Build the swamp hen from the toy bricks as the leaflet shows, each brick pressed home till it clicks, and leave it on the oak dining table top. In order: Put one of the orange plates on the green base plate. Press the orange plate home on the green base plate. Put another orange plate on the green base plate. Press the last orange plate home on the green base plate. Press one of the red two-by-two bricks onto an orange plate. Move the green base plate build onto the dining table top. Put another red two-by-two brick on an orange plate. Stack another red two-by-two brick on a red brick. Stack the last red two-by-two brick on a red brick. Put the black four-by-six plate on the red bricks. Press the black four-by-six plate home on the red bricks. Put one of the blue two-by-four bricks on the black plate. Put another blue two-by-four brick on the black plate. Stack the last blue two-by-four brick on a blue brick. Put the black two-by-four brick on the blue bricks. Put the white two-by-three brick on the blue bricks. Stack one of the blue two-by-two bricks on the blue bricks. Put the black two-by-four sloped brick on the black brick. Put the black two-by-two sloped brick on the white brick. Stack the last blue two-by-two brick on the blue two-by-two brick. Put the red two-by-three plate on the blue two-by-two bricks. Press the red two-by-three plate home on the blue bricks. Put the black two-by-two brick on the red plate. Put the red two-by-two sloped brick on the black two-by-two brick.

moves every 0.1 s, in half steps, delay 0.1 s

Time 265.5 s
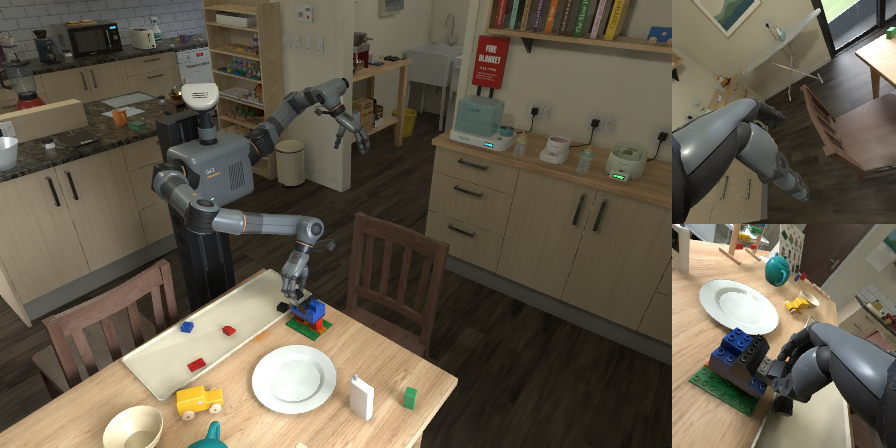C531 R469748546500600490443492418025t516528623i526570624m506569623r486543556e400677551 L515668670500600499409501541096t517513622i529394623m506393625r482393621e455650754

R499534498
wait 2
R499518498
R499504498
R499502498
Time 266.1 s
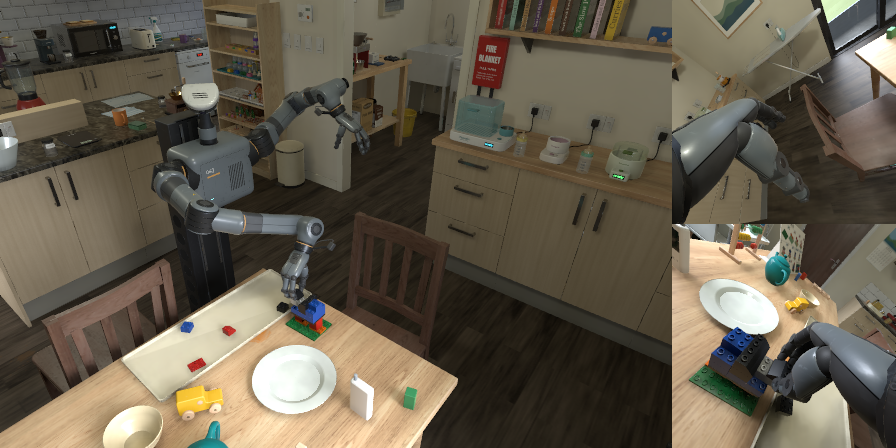C531 R469748546500600491443492418025t516528623i526570624m506569624r486543556e400677551 L515668670500600500409500541096t517513622i529394623m506393625r482393621e455650754

hold
hold
hold
R499504498
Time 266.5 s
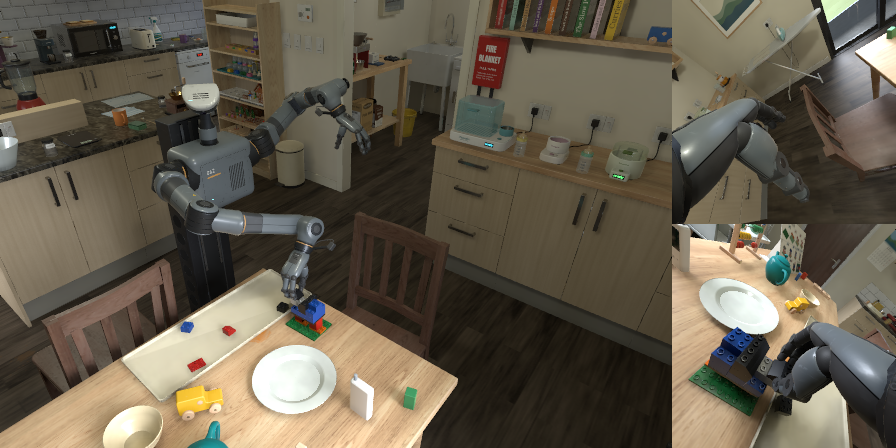C531 R469747546500600491444493418026t516528623i526570624m506570624r486543556e399677550 L516668669500600500409500541096t517513622i529394623m506393625r482393621e455650754

hold
R497502497500502500500
hold
hold
R497502497
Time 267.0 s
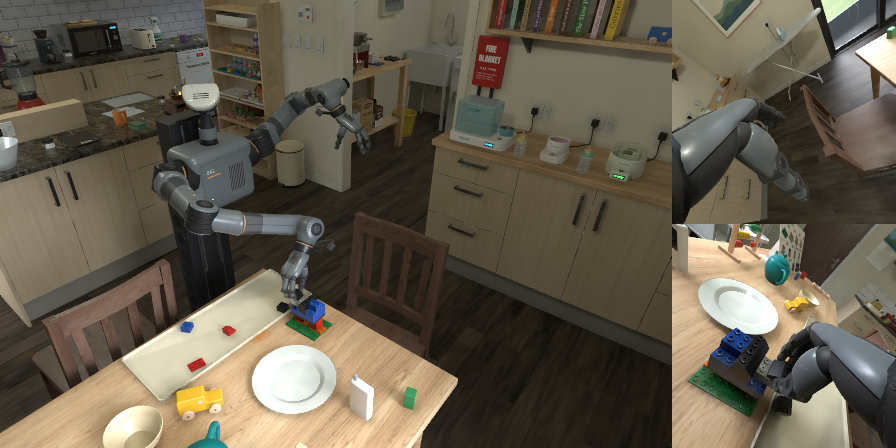C531 R469747546499600491443493418026t516528623i526570624m506570624r486543556e399677550 L516668669500600500409500541096t517513622i529394623m506393625r482393621e455650754

hold
R500502497
R500502497
R499504498t507536484m500481492
R499510498
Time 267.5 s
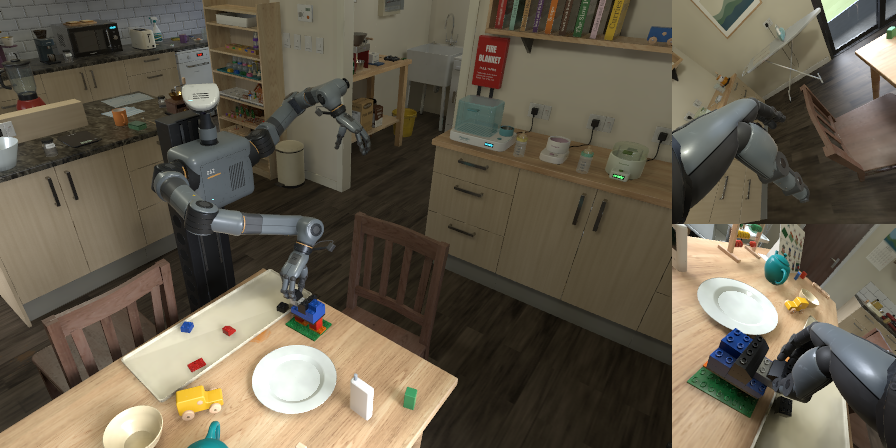C531 R469747545499600491443493418026t515528623i526570624m506570624r486543556e399677550 L516668669500600500409500541096t517513622i529394623m506393625r482393621e455650754

R500516500
R500522500
R499526498
R499528498
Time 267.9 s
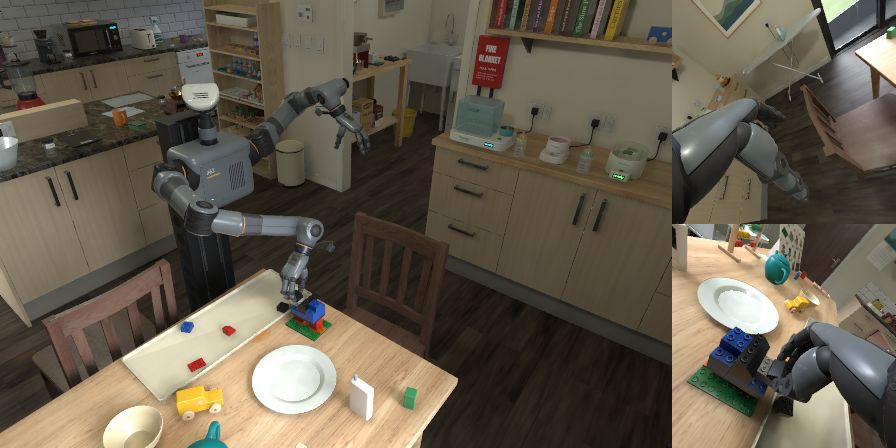C531 R469749545500600491443492418025t516528623i526570624m506570624r486543556e399678550 L516668669500600500409500541096t517513622i529394623m506393625r482393621e455650754

R499530498t505537484m500482494
hold
hold
R499514498t504529490i499487497m500486496
R499502498504500502500t501510498i500495499m500495499e499492498
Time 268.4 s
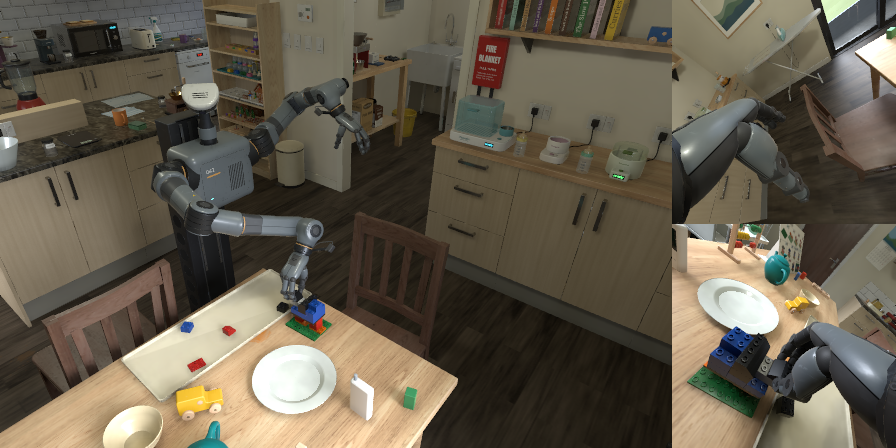C531 R469749545500600490443492418025t516528623i526570624m506570623r486543556e399678550 L515668670500600500409501541096t517513622i529394623m506393625r482393621e455650754

R499500498t500499500i500501500m500500499
Rt500499500m500501500
Rt500499499i500502500m500502500
R500498500t500499499i500503500m500502500
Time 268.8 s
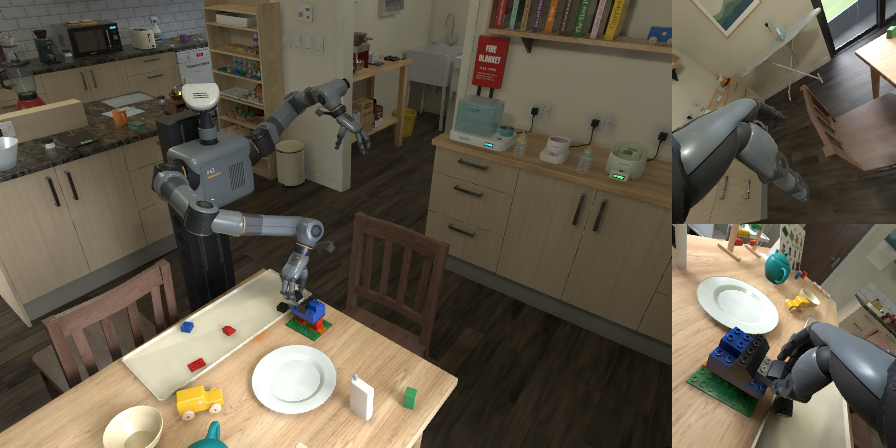C531 R469748545499600492443493418029t516525624i526571624m506571623r486543556e399677550 L516668669500600500409500541096t517513622i529394623m506393625r482393621e455650754

R500484500t500495499i500505500m500505500r500499502
R499464498t501493500r500498504e500466497
R489446499500496500500t501492500i500505500m500506500r500499505e487448490
R477440498500488500500t501495501i500502501m500502501r500499505e472446482
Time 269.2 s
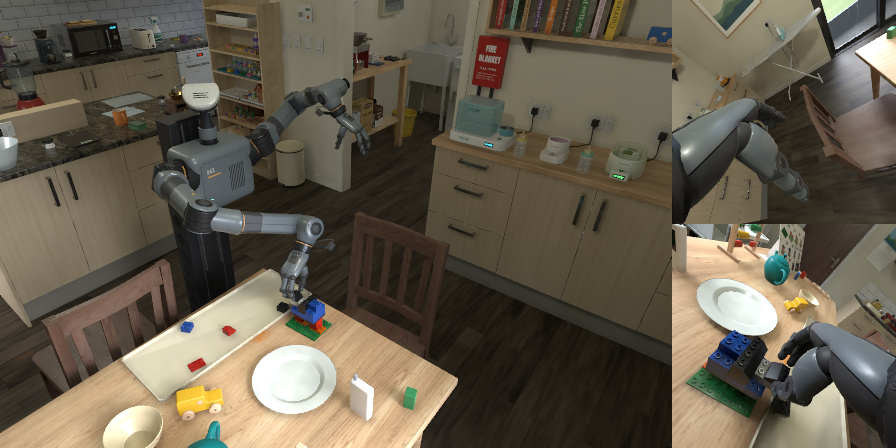C531 R469745545499600492443493418038t516521623i526576624m506575624r487542558e399674550 L516668669500600500409500541096t517513622i529394623m506393625r482393621e455649754

R466460494500468500500i500500501m500500501r500499506
R460482492500446500500i500498500r500499505
R451496491500436500500t500501500r500499504
R445500491500434500500
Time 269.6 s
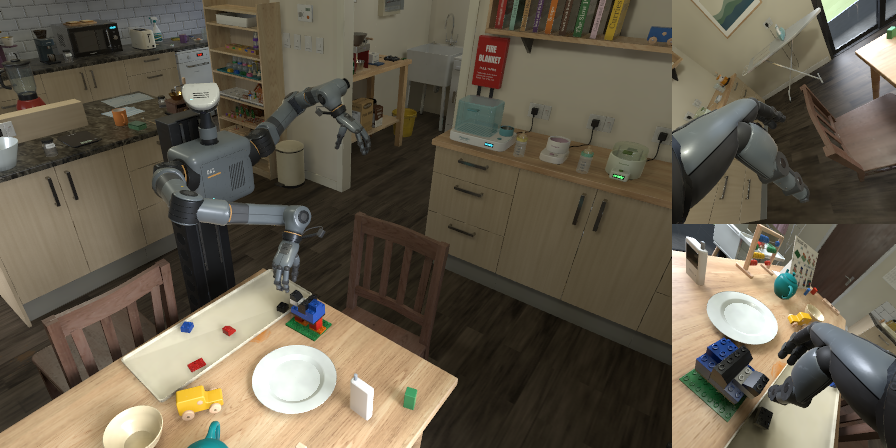C531 R462736544501600492464493407045t517516624i526577625m506577625r487540565e388665544 L516668669500600500409500541096t517513622i529394623m506393625r482393621e455650754

R441500492500434500500e389474470
R440500493500434500500e381476479
R441502492500434500500e376484488
R441504492500434500500e369488499
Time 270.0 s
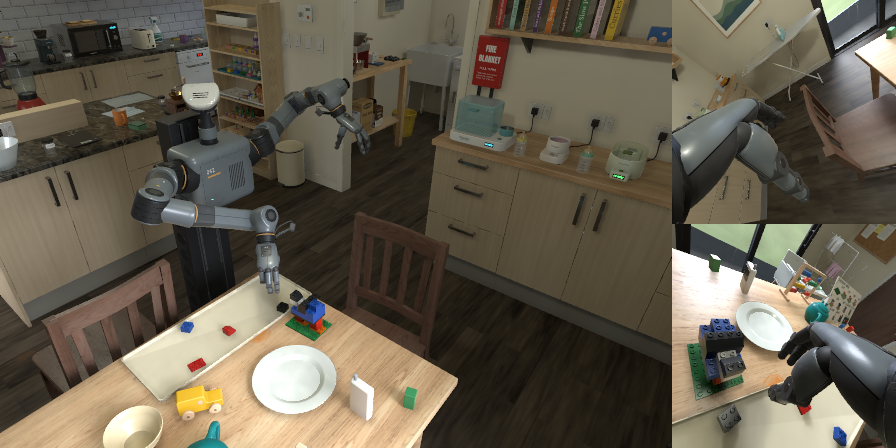C531 R450736542505600493513493401043t517517624i526576625m506576625r487540567e364659537 L516668669500600500409500541096t517513622i529394623m506393625r482393621e455650754

R440504490502434499500e365490513
R437506490502434499500e370490528
R439510489500434500500
R441512489500436500500
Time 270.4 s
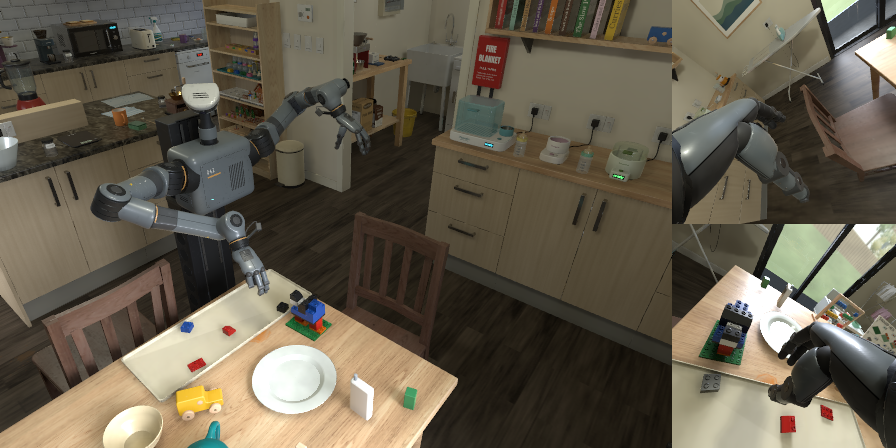C531 R437737540508600497559493420043t517517624i526576625m506576625r487540567e336657540 L516668669500600500409500541096t517513622i529394623m506393625r482393621e455650754

R447514489501438502500
R453516490501440502500
R458516490500444503500
R460516492500448503500
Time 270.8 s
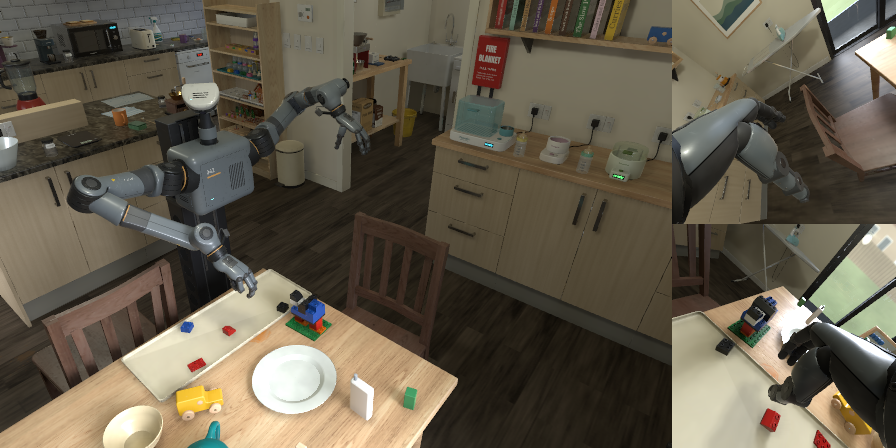C531 R425740539507600500589494456043t517517624i526576625m506576625r487540567e317655548 L516668669500600500409500541096t517513622i529394623m506393625r482393621e455650754

R462514492500452503500
R465516492500456503500
R466518494500458503500
R465518495500458503500
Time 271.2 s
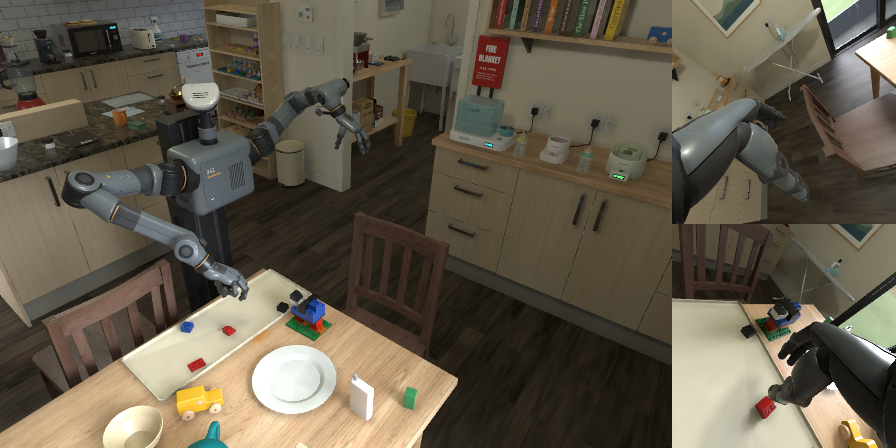C531 R417743537505600503599495490043t517517624i526576625m506576625r487540567e312654552 L516668669500600500409500541096t517513622i529394623m506393625r482393621e455650754

R462516495498456501500
R461518496498452501500
R458520496500448503500
R452522496500442503500
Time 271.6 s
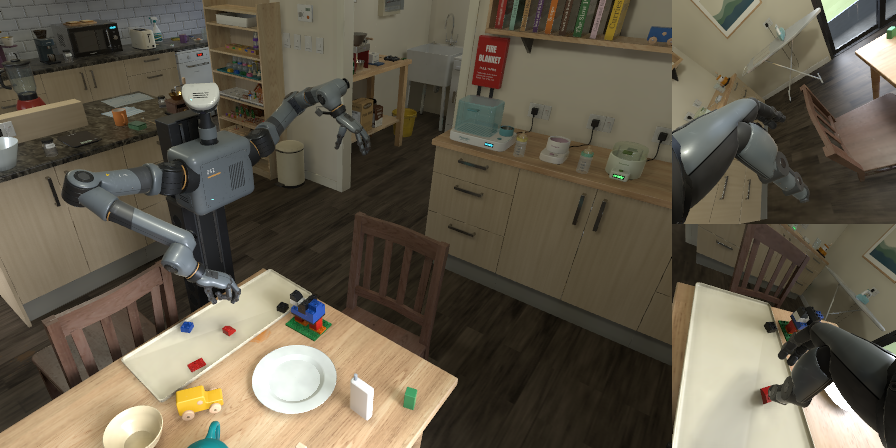C531 R408747535504600503597496522043t517517624i526576625m506576625r487540567e313653552 L516668669500600500409500541096t517513622i529394623m506393625r482393621e455650754

R451524494498438501500
R450524492498438501500
R447524492498440501500
R447526492498440501500
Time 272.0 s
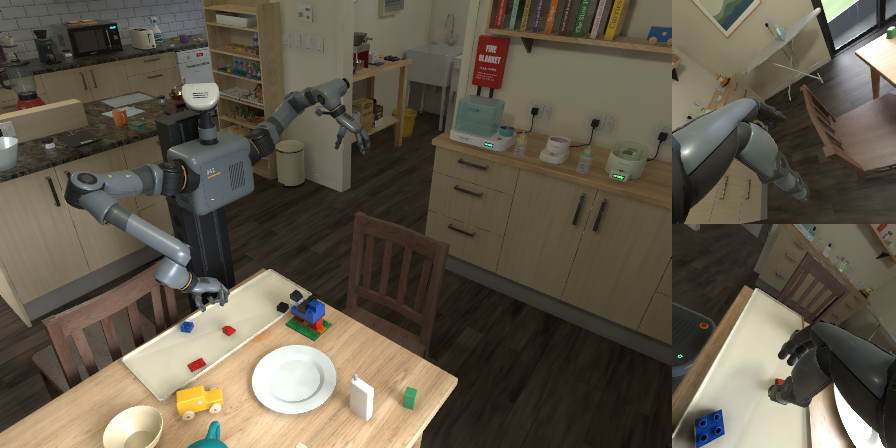C531 R398752534502600502579497561043t517517624i526576625m506576625r487540567e316654549 L516668669500600500409500541096t517513622i529394623m506393625r482393621e455650754

R447526492497440503500
R450524492497440503500e528502484
R452522493498444501500
R460518492498452501500
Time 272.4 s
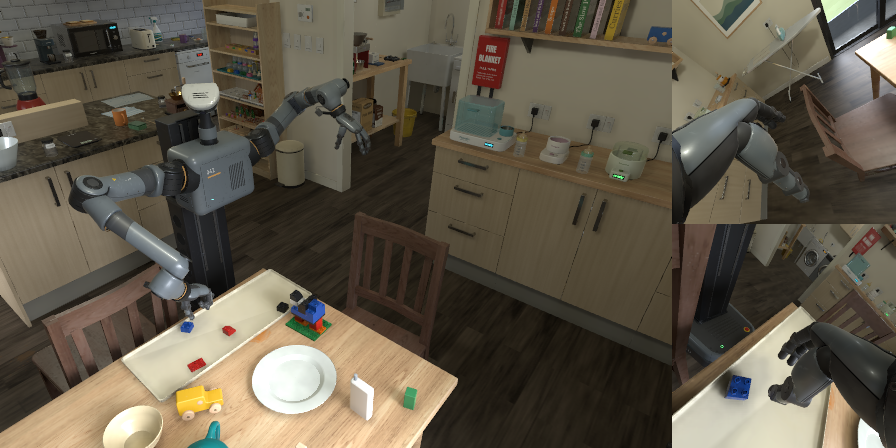C531 R387757533501600501545499589043t517517624i526576625m506576625r487540567e321655546 L516668669500600500409500541096t517513622i529394623m506393625r482393621e455650754

R468516496498466501500
R480510498498478501500
R492504499498490501500
hold
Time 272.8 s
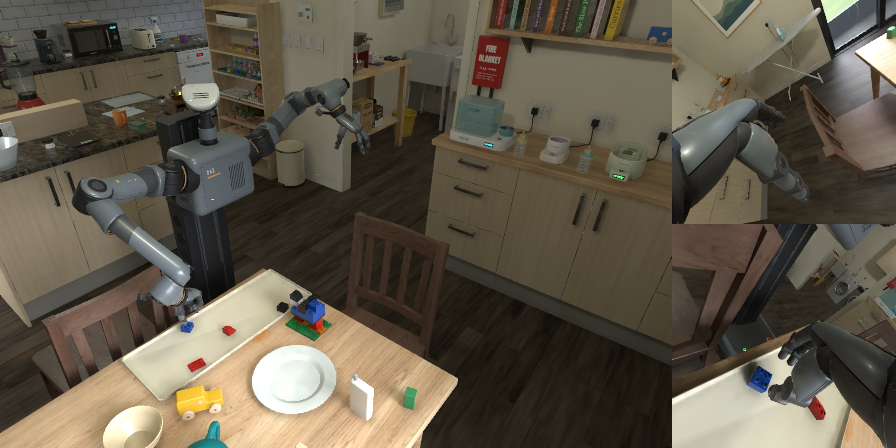C531 R380760531500600501519499598043t517517624i526576625m506576625r487540567e324656545 L516668669500600500409500541096t517513622i529394623m506393625r482393621e455650754

hold
R489514496
R478530492
R483536496
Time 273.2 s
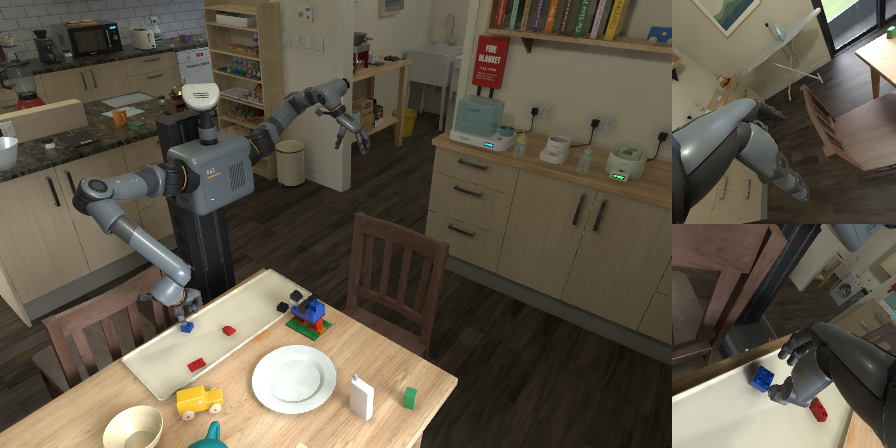C531 R379761531500600500518500598043t517517624i526576625m506576625r487540567e324656544 L516668669500600500409500541096t517513622i529394623m506393625r482393621e455650754

R494532499
R498526501
R500520500t500502500i500497500m500497500
R500516500t500505500i500495500m500495500
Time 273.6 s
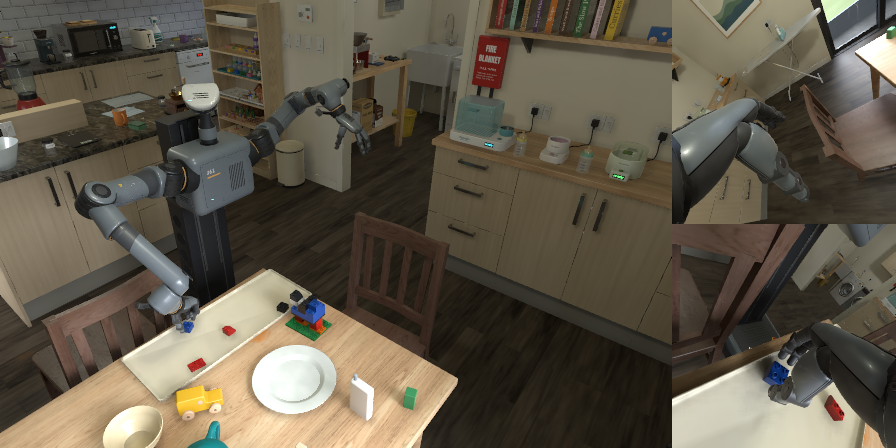C531 R376768531500600500518500598043t517517624i526576625m506576625r487540567e327658543 L516668669500600500409500541096t517513622i529394623m506393625r482393621e455650754

R500510500m500495500
Rt500504500i500495500m500495500
R500502500t500504500i500495500m500495500
Rt500504500i500495500m500495500
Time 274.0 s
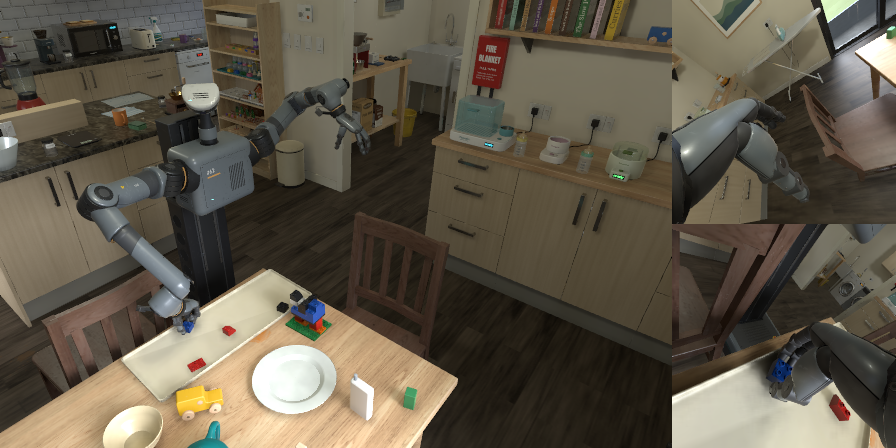C531 R376771531500600500518500598033t517522624i526571625m506571625r487540567e328659542 L516668669500600500409500541096t517513622i529394623m506393625r482393621e455650754

Rt500504500i500495500m500495500
Rt500507498i500497499m500497498
R500500500t502522494i499490497m500490496r500500498
R500496500t504536486i499484494m500484492r500500497
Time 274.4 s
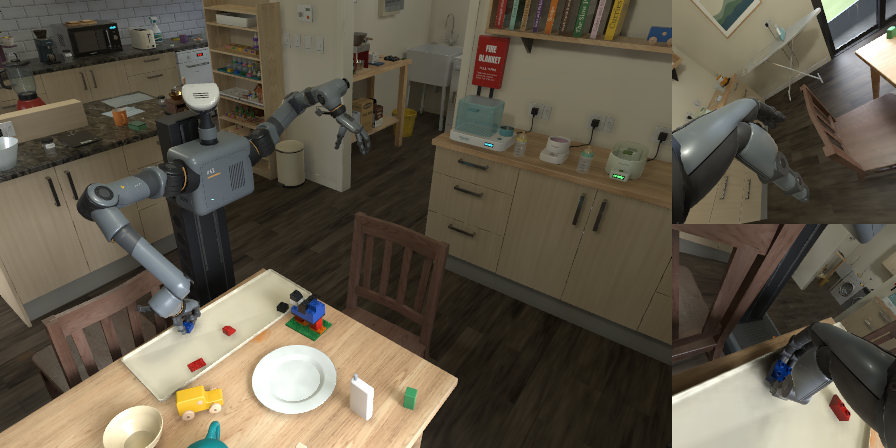C531 R376771531500600500518500598027t517524623i525567624m506567624r487540566e328659542 L516668669500600500409500541096t517513622i529394623m506393625r482393621e455650754

R500490500t505538484i499481493m500482492
R500482500t505538484i498480493m500481492r500500497
R500472500r500500497
R500464500
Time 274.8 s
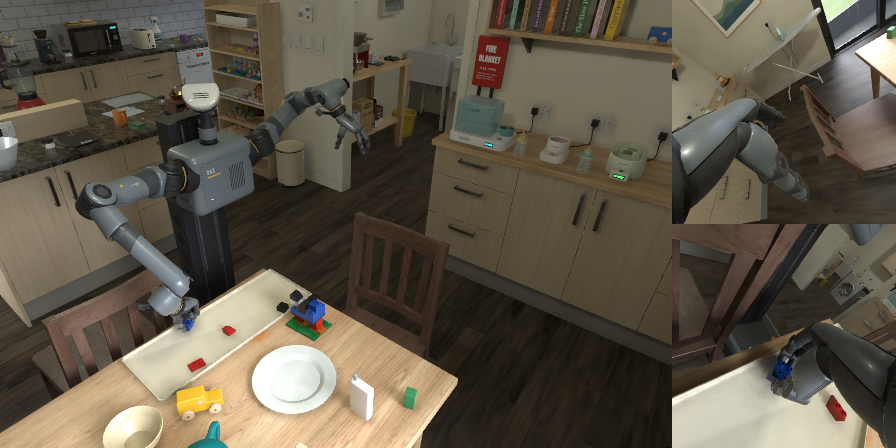C531 R376768531500600500518500598025t516526623i525567624m506567624r487540563e327659543 L516668669500600500409500541096t517513622i529394623m506393625r482393621e455650754

R500462500r500500497
R498476501
hold
Rr500501498
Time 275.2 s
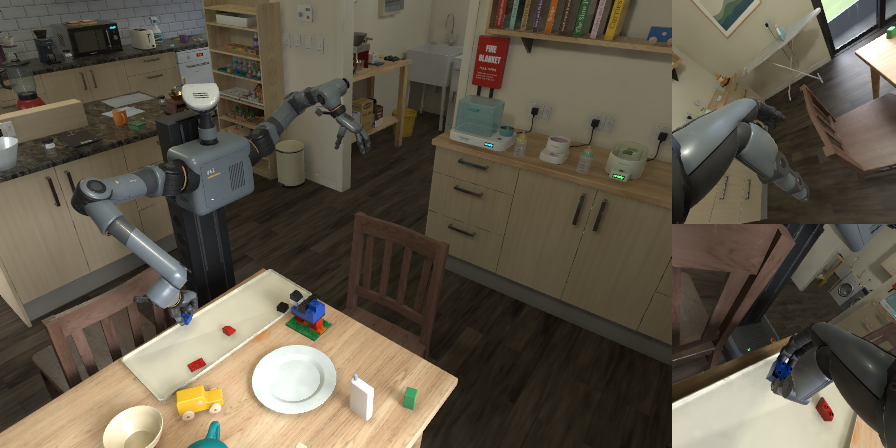C531 R376762531500600500518500598025t516526623i525567624m506567624r487540560e323657545 L516668669500600500409500541096t517513622i529394623m506393625r482393621e455650754

R500500497
R502498499
R516494500500502500500r500501498
R533488502500504500500
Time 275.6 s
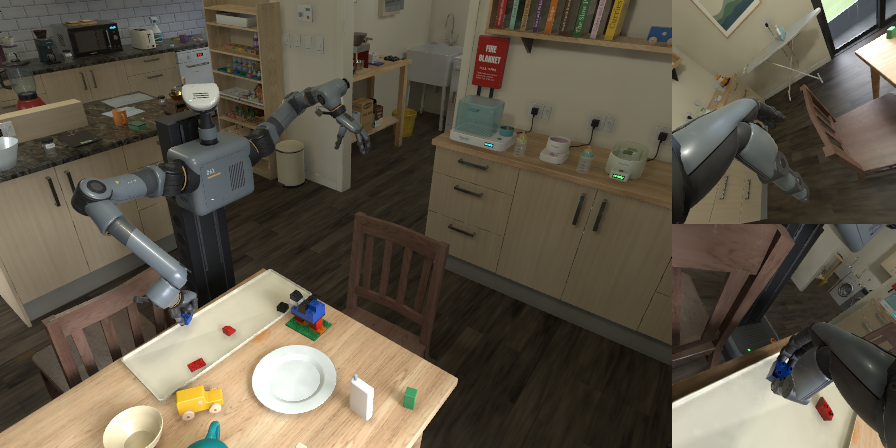C531 R377762531500600500518500598025t516526623i525567624m506567624r487541558e323657545 L516668669500600500409500541096t517513622i529394623m506393625r482393621e455650754

R555480501500506500500e525492490
R575474503500508500500e535492486
R586470504500510500500e540494485
R593466503500512500500e547496484
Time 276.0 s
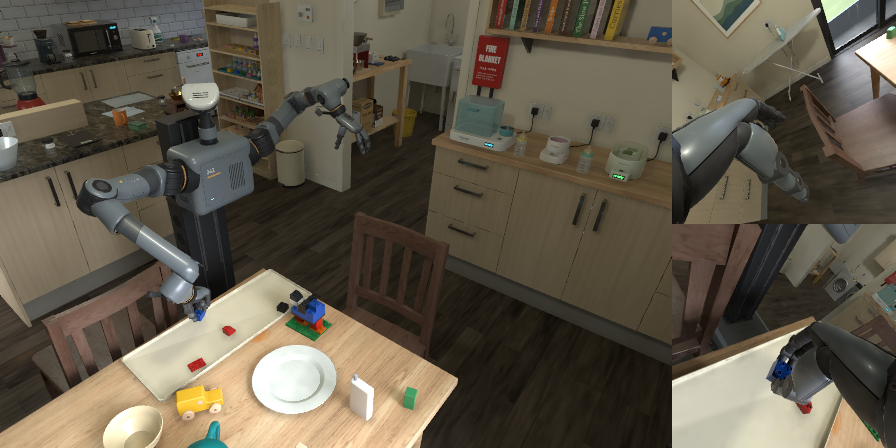C531 R390757531500600500523500597025t516526623i525567624m506567624r487542556e328656543 L516668669500600500409500541096t517513622i529394623m506393625r482393621e455650754

R596466503500512500500
R596466503499510498500
R595466502499510498500
R595466502500512500500
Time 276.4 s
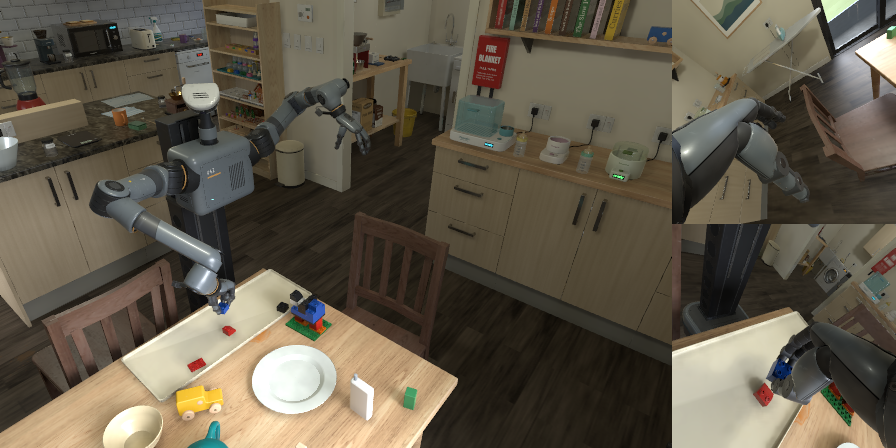C531 R411750531500600500531500595025t516526623i525567624m506567624r487542556e339655539 L516668669500600500409500541096t517513622i529394623m506393625r482393621e455650754

R595466505500512500500e562494493
R596466503500512500500e564494496
R595468502499512498500e566498498
R596470503499512498500e558510498
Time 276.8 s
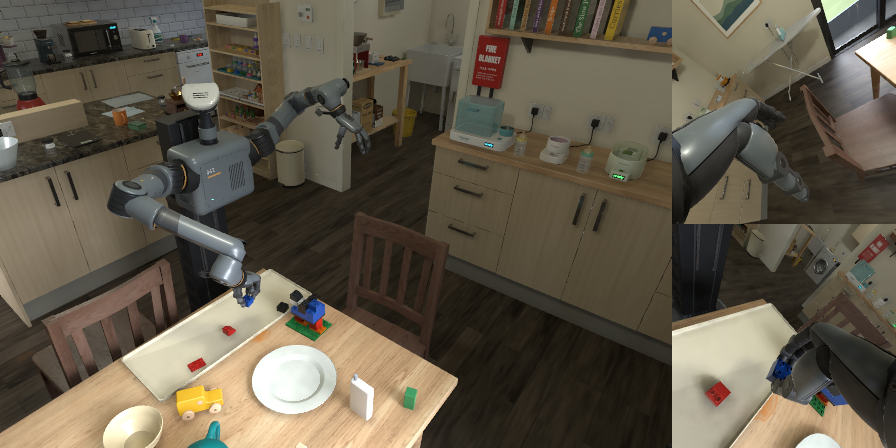C531 R432742532499600500540500592025t516526623i525567624m506567624r487542556e352654538 L516668669500600500409500541096t517513622i529394623m506393625r482393621e455650754

R598474502499512498500e561520499
R598482502500512500500e564528502
R601488502502512499500
R601492502500512497500
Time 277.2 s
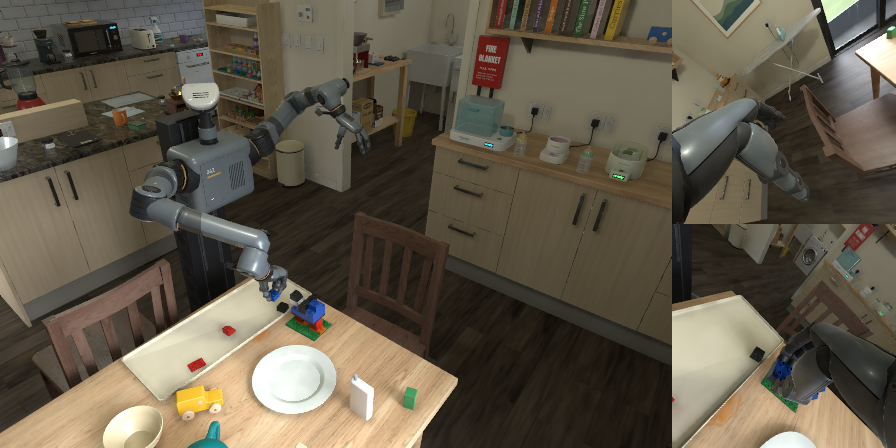C531 R454737532499600500548500588025t516526623i525567624m506567624r487542556e367658538 L516668669500600500409500541096t517513622i529394623m506393625r482393621e455650754

R603496503499512498500e579534520
R601500502497512500500
R592504502499512498500
R579504502499510498500
